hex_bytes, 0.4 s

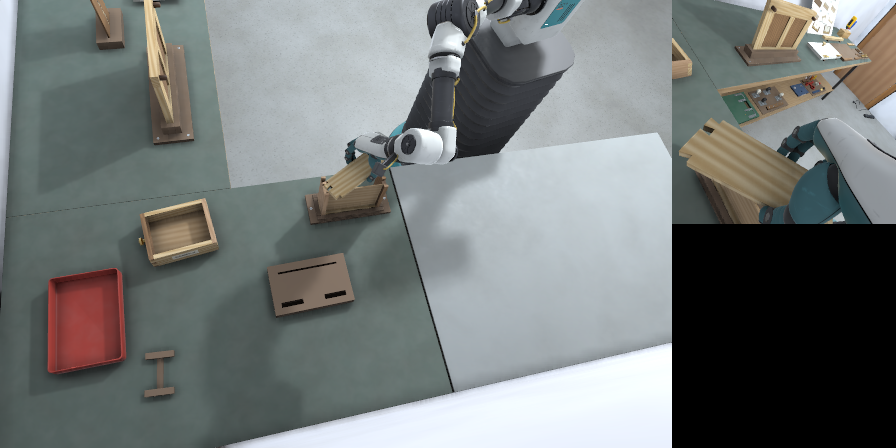R 180 1027 604, -9 99 -8, -67 0 74, 54, tips 15 9 125, 24 78 125, 6 78 125, -10 42 57, -22 41 52. Base. Camera 2078, 10 91 39, 99 -11 0

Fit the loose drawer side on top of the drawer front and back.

81280B8108008008009678008008008008008008008008008008008008008008008438AC7E3
